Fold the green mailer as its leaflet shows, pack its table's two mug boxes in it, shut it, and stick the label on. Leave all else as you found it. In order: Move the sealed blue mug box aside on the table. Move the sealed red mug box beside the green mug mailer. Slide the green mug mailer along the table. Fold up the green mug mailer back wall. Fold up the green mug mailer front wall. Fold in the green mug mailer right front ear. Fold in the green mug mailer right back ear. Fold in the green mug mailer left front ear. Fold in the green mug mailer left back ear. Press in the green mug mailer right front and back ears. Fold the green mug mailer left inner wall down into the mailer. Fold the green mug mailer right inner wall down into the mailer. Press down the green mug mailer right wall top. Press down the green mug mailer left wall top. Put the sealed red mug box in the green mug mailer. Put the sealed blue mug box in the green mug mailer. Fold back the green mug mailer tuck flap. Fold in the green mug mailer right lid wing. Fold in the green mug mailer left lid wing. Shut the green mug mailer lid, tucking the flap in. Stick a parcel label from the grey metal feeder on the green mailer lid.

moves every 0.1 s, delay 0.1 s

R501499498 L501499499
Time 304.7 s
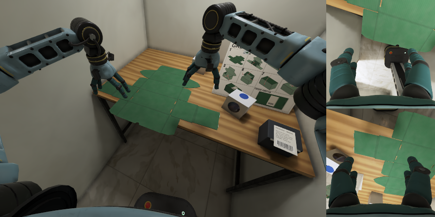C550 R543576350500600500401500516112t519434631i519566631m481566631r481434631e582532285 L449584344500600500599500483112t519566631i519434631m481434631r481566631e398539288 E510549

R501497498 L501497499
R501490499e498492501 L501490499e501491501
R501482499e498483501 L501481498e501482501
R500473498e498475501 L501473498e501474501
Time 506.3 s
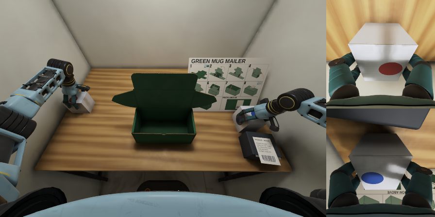C555 R616630327499597526400500499078t518453631i519547631m481547631r481453631e631552241 L380630357474597501499500400082t519552631i519454631m481453631r481551631e400568280 E500554

hold
Lr500485501
R499495499 L501496499
R500477499 L503477498
R500455499 L507456497500502500500
R500439498 L518445494501508500500
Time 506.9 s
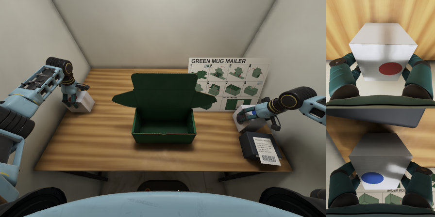C555 R616623326500597526400500499078t518453631i519547631m481547631r481453631e632550239 L381624356474597501498500400078t519550632i519456631m481455631r481549631e398566279 E500554

R497434496 L532445490501515500500e484484489
R486439490 L543451487500520500500e486486489
R474448483 L549455487499522500500
R460463476500501500500 L551458486499523500500
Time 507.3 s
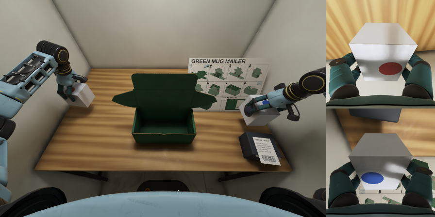C555 R612603324500597526400500499078t518453631i519547631m481547631r481453631e632544236 L394607354474596507478501402078t519550632i519456631m481455631r481549631e393562275 E500554

R451475470e500495491 L549460483499524500500
R445482467 L541467469500525499500
R443485467 L530475455500527499500
R441488471 L516485442500526499500
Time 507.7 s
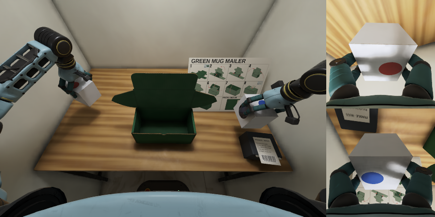C555 R594595314501596526400501500078t518453631i519547631m481547631r481453631e631542232 L409595345477596514450501413078t519550632i519455631m481455631r481549631e388559269 E500554

R438490477 L507493435499525500500
R435494486499501501500 L506498433498525500500
R438497493 L512500435498525500500
R456498498500500501500 L526500443498525500500
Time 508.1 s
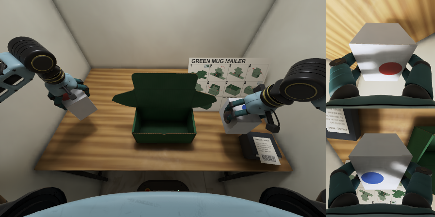C555 R573593309501597526400501501078t518453631i519547631m481547631r481453631e631551246 L412593324482596521427501432078t519550632i519456631m481455631r481549631e379553250 E500554

L542499453499524499500
L555499466499523499500
R500499498 L562499478499521499500e507511527
L565499491499519500500e514521547
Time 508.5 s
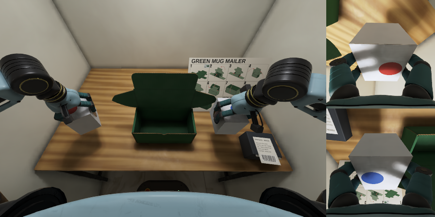C555 R568593309500597526400500501078t518453631i519547631m481547631r481453631e629555252 L426593311487596524412501452078t519550632i519456631m481455631r481549631e378550245 E500554

L566499501499517500500e522524559
L566499506499515499500
L566499507500514499500
L566498507500514499500e540509557
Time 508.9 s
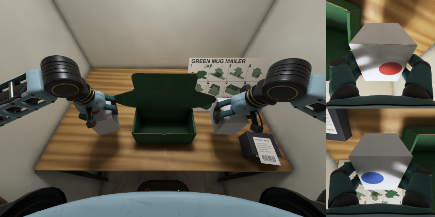C555 R567593309500597526400500500078t518453631i519547631m481547631r481453631e629555251 L451594312493597525404500472078t519550632i519456631m481455631r481549631e388560268 E500554

L566498506500514499500e544498553
L566498507500514500500e545490549
L565498507500514500500e548487544
L565498508501514499500e549484538
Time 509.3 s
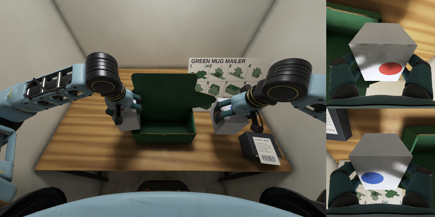C555 R567593309500597526400500500078t518453631i519547631m481547631r481453631e629555251 L471594315496597525401499487078t519550632i519456631m481455631r481549631e399559282 E500554

L561498507501513499500e548488531
L542499504501509499500
L521499501
hold
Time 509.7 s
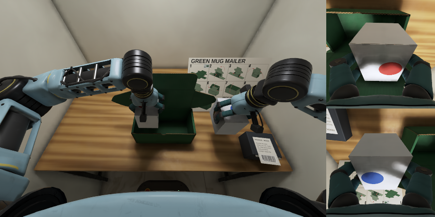C555 R567593308500597526400500500078t518453631i519547631m481547631r481453631e628555251 L490594317499597526400499500078t519550632i519456631m481455631r481549631e416555294 E500554

hold
hold
hold
hold
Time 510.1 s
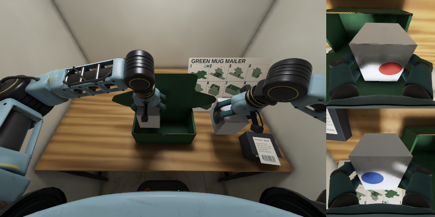C555 R567593309500597526400500500078t518453631i519547631m481547631r481453631e629555251 L491594317500596526400500501078t519550632i519456631m481455631r481549631e416555294 E500554

R499499498
R499500498
hold
hold
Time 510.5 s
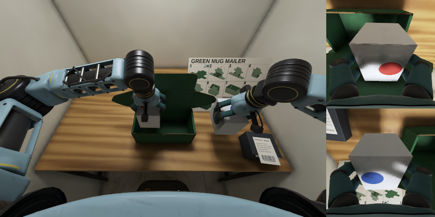C555 R567593308500597526400500500078t518453631i519547631m481547631r481453631e629555251 L491594317500596526400500501078t519550632i519456631m481455631r481549631e416555294 E500554

hold
L499514497
L499529495
L498540495
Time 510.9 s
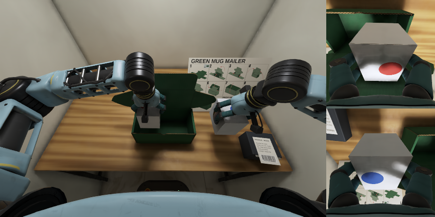C555 R567594308500597526400500500078t518453631i519547631m481547631r481453631e629555251 L491596317500596526400500501078t519550632i519456631m481455631r481549631e416556294 E500554

L498543496
L498544498
L499544498
L499544499
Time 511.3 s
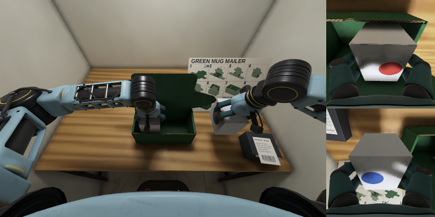C555 R567593308500597526400500500078t518453631i519547631m481547631r481453631e629555251 L491614316500596526400500501078t519550632i519456631m481455631r481549631e415565292 E500554

L499542498
L499532498
L499521499
L499513499
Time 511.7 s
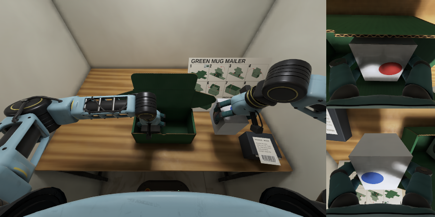C555 R567593308500597526400500500078t518453631i519547631m481547631r481453631e629555251 L491626316500596526400500501078t519550632i519456631m481455631r481549631e415569290 E500554

L499510499
hold
hold
hold
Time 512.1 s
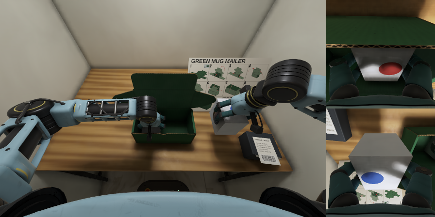C555 R567593308500597526400500500078t518453631i519547631m481547631r481453631e629555251 L491629316500596526400500501078t519550632i519455631m481455631r481549631e415571290 E500554

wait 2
L499500499t500495500i500511500m500510500r500489500
Lt500498500i500504500m500503500r500496500
Lt500501500i500499500m500499500r500501500
Lt500503500i500497500m500497500r500503500
Lt500505500i500495500m500495500r500505500
Lt500507500i500488500m500489500r500506500
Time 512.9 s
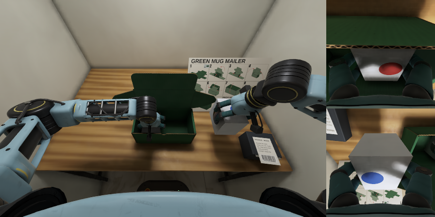C555 R567593308500597526400500500078t518453631i519547631m481547631r481453631e629555251 L491629317500596526400500501083t519553631i519453631m481453631r481552631e415571290 E500554

Lt500504500i500490500m500491500r500504500
Lt500501500i500494500m500494500r500502500
L499496499t500498500
L499478499e499488504
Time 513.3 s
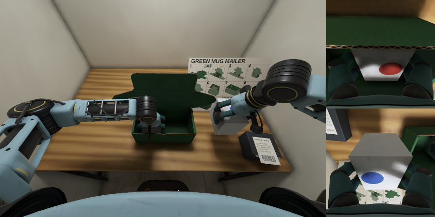C555 R567594308500597526400500500078t518453631i519547631m481547631r481453631e629555251 L491629317500596526400500501097t519557631i519444631m481444631r481556631e415571290 E500554

L499457498
L495443498
R496498499 L488442497
R480498501 L471455496
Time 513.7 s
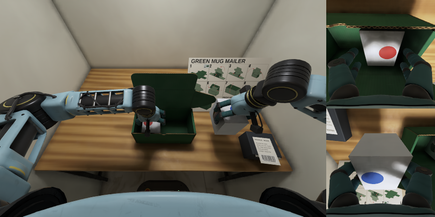C555 R567594308500597526400500500078t518453631i519547631m481547631r481453631e629555251 L490615316500596527400500501096t519556631i519444631m481444631r481556631e414566291 E500554

R462498504e480521545 L454470494
R448499506e469525558 L441482494
R443498507e462521560 L436488493
R443498506e459509556 L435490492
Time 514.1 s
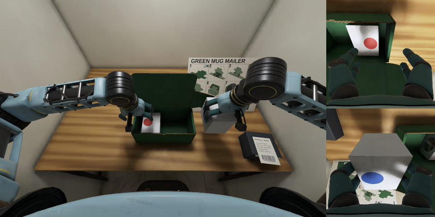C555 R555594310500597526400500501078t518453631i519547631m481547631r481453631e623561263 L475605315501596527400500501096t519556631i519444631m481444631r481556631e402560285 E500554

R444498505e460494551 L436490491
R445498505e461483546 L436489491
R445499506e457482542 L436489492
R445499507e457480537 L436489492
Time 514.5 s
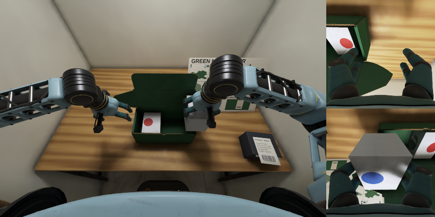C555 R536593313501597526400500501078t518453631i519547631m481547631r481453631e609561282 L453601312501596527400501501096t519556631i519444631m481444631r481556631e386555266 E500554

R448499506e456486531 L436489492
R464498504e468490520 L437489492
Re483498509 L441490492
R496498499 L460493494
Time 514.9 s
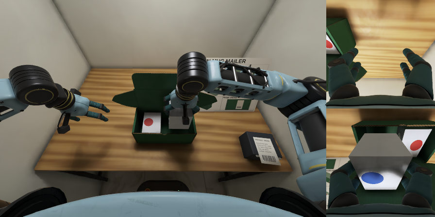C555 R520593315501597526400501501078t518453631i519547631m481547631r481453631e595555293 L431597310501596527400501501096t519556631i519444631m481444631r481556631e378548243 E500554

L481495496500500501500
L495498499
hold
hold
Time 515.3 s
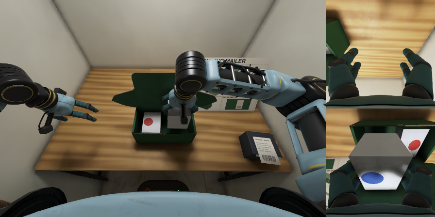C555 R519593315500597526400500500078t518453631i519547631m481547631r481453631e593555294 L423596309501596526400500501096t519556631i519444631m481444631r481556631e377546233 E500554

hold
hold
R502499498 L502499498
R503498499
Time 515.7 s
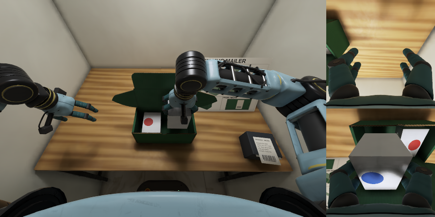C555 R519593315500597526400500500078t518453631i519547631m481547631r481453631e594555294 L423596309500596526400500501096t519556631i519444631m481444631r481556631e377546233 E500554

R502498499 L502499499
L502499499
hold
hold
hold
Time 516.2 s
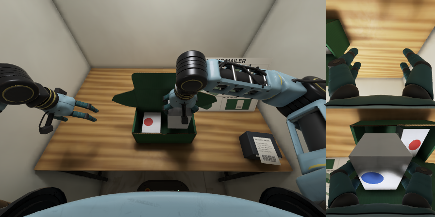C555 R519593315500597526400500500078t518453631i519547631m481547631r481453631e594555294 L423596309500596526400500501096t519556631i519444631m481444631r481556631e377546233 E500554

R501514498
R501530499
R502541499
R502543499
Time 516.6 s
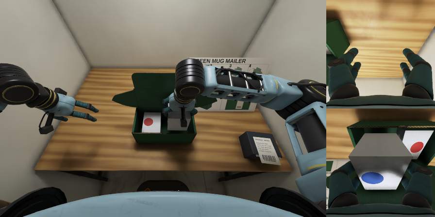C555 R519601315500597526400500500078t518453631i519547631m481547631r481453631e595559293 L423596309500596526400500501096t519556631i519444631m481444631r481556631e377546233 E500554

R501544498
R501544498
R501544498
R501542499e500515495
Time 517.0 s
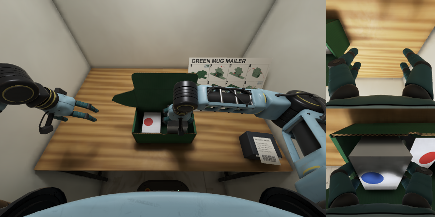C555 R519615315500597526400500500078t518453631i519547631m481547631r481453631e595565292 L423596309500596526400500501096t519556631i519444631m481444631r481556631e377546233 E500554

R501532498e500510496
R501521498
R501513498
R501510499
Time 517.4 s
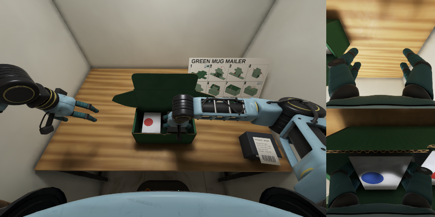C555 R520627315500597526400500500078t518453631i519547631m481547631r481453631e595570290 L423596309500596526400500501096t519556631i519444631m481444631r481556631e377546233 E500554

R501506499
hold
hold
hold
R501499499t500504500i500493500m500493500r500507500 Lt500489500i500512500m500511500r500488500
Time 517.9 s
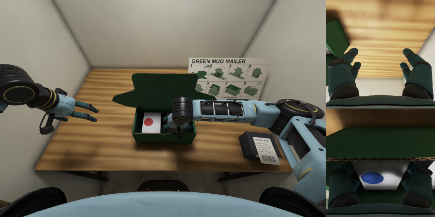C555 R520629315500597526400500500078t518453631i519547631m481547631r481453631e595571289 L423596309500596526400500501096t519556631i519444631m481444631r481556631e377546233 E500554

Rt500499500i500499500m500501500r500501500
Rt500498500i500502500m500502500r500498500 Lt500489500i500511500m500511500r500488500
Rt500496500i500504500m500504500r500496500 Lt500489500i500511500m500510500r500489500
Rt500492500i500508500m500508500r500492500 Lt500489500i500511500m500511500r500488500
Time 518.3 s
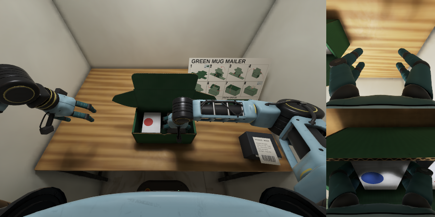C555 R520629315500597526400500500083t518450631i519550631m481549631r481450631e595571290 L423596309500596526400500501070t519543631i519456631m481455632r481544631e377546233 E500554

Rt500492500i500508500m500508500r500492500 Lt500489500i500511500m500511500r500488500
Rt500495500i500505500m500505500r500495500 Lt500488500i500512500m500511500r500488500
Rt500499500 Lt500488500i500512500m500511500r500488500
Lt500487500i500512500m500512500r500488500
